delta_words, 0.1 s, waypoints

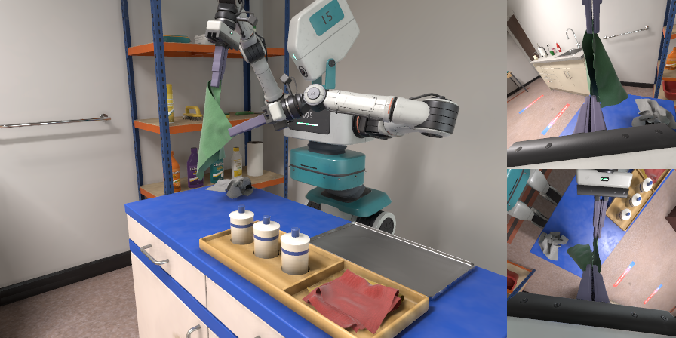R -113 14 1148, -18 97 -16, -40 -22 -89, 2. L -60 151 1082, -90 38 24, 31 14 94, 2. Base. Camera 404, 0 24 97, 100 1 0

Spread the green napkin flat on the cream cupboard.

R left 12 down 4 away 1 tipaway 2 ccw 17 tipleft 4 close 2 L right 2 up 8 near 10 tipnear 3 cw 2 tipright 5 close 2 B501500500
